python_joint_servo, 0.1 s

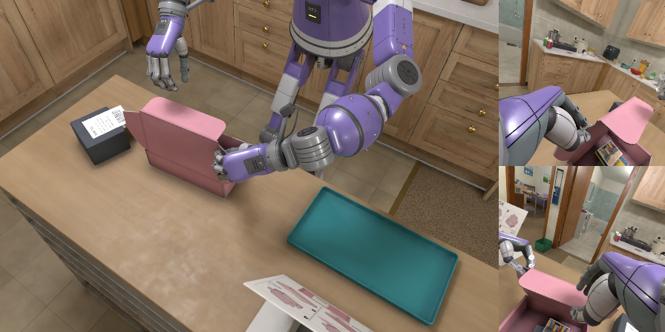R joints 114 42 -85 106 60 -63 71, 574 -59 265, 11 28 -95, 99 7 13, 27, tips 15 26 124, 21 68 125, 4 68 125, -13 69 121. L joints 84 33 -52 56 111 -60 2, 634 110 178, -26 -75 -61, -95 32 1, 0, tips 16 -40 124, 22 -52 125, 5 -52 125, -12 -52 119. Torso joints 473. Base. Camera 1065 487 864, -50 -36 -79, -58 82 0
right.servo_j([1.992, 0.736, -1.481, 1.850, 1.054, -1.093, 1.241])
right.gripper.move(0.027)
right.move_thumb(0.015, 0.026, 0.124)
right.move_index(0.021, 0.068, 0.125)
right.move_middle(0.004, 0.068, 0.125)
right.move_ring(-0.013, 0.069, 0.121)
left.servo_j([1.470, 0.575, -0.899, 0.974, 1.929, -1.055, 0.027])
left.gripper.move(0.000)
left.move_thumb(0.016, -0.040, 0.124)
left.move_index(0.022, -0.052, 0.125)
left.move_middle(0.005, -0.052, 0.125)
left.move_ring(-0.012, -0.052, 0.119)
torso.move(0.473)
base.move(0.000, 0.000, 0.000)

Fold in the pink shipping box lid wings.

right.servo_j([1.966, 0.771, -1.460, 1.794, 1.111, -1.021, 1.161])
right.gripper.move(0.028)
right.move_thumb(0.015, 0.025, 0.124)
left.servo_j([1.414, 0.663, -0.919, 1.177, 1.845, -0.889, 0.205])
left.move_thumb(0.015, -0.040, 0.124)
left.move_index(0.021, -0.053, 0.125)
left.move_middle(0.001, -0.052, 0.125)
